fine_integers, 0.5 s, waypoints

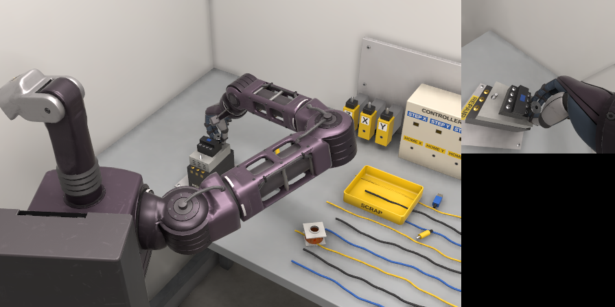R 511 -158 108, 0 0 -100, 75 66 0, 20, tips 12 23 105, 20 55 106, 5 55 106, -8 33 55, -18 33 50. Base. Camera -685 -349 1042, 77 11 -63, 10 -99 -4
51068,-15765,10819,12885,28607,41,1994,1246,2254,10476,2018,5505,10559,506,5512,10559,-817,3342,5532,-1795,3278,4978,0,0,0

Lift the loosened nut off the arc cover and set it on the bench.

51055,-15774,10801,12001,29007,41,131,1553,4603,9556,1805,4382,10134,506,4485,10035,-815,3341,5186,-1692,3381,4619,1,0,0
